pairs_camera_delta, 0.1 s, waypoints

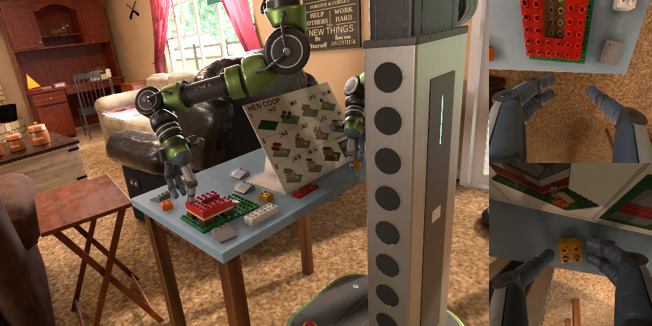R 372 -9 1206, 13 94 33, 52 -34 78, 43, tips 0 -31 145, 12 29 147, -12 29 147. L -151 79 902, 13 94 33, 60 19 -77, 43, tips 0 30 146, 12 -29 146, -12 -29 147. Base. Camera 462, -13 -94 -33

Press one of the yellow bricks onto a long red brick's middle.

R: position x=+0 y=+1 z=+0 rotation rx=+0.3 ry=-0.6 rz=-0.5 grip=-5 thumb thumb_x=+0 thumb_y=+4 thumb_z=+0 index index_x=+0 index_y=-4 index_z=+0 middle middle_x=+0 middle_y=-4 middle_z=+0 | L: position x=+0 y=+0 z=-1 rotation rx=+0.2 ry=-0.1 rz=+0.2 grip=+1 thumb thumb_x=+0 thumb_y=+0 thumb_z=+0 index index_x=+0 index_y=+0 index_z=+0 middle middle_x=+0 middle_y=+0 middle_z=+0 | base forward=+0 left=+0 turn_left=+0.0
